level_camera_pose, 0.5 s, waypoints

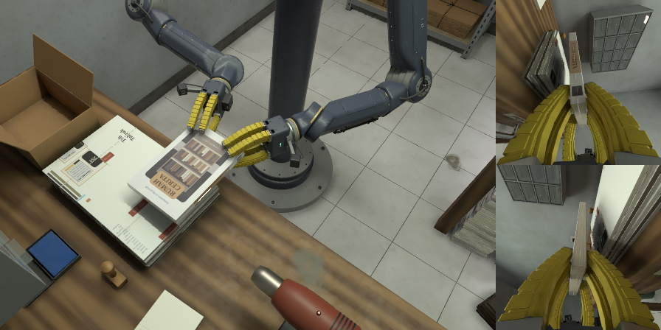R -122 728 604, -28 0 -96, 2 100 -1, 18. L -46 726 542, -90 0 -43, 0 -100 1, 18. Camera 845, 0 82 58, 100 0 0
R469682401472500404502600499018 L489681386410500457500400501018

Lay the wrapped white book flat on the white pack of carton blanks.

R444687414472500404500600500003 L464685398410500457500400500003
